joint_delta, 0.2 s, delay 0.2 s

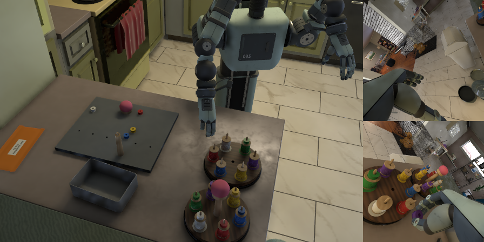R joints 151 -13 -26 111 -27 -5 6, 539 -260 121, 0 0 -100, 100 -7 0, 14, tips 13 26 104, 21 52 106, 5 53 105, -8 36 49. L joints 169 22 49 111 67 -28 2, 446 169 280, 0 0 -100, -96 -29 0, 81, tips 13 10 103, 18 -89 104, 3 -89 105, -11 -90 102. Torso joints 717. Base. Camera 1383 -436 910, -75 7 -66, 9 100 0

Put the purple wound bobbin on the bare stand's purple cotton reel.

R479508638373578427516486t501507499i499496499m500496499r500500500 L500500500499500500499500 B500500500
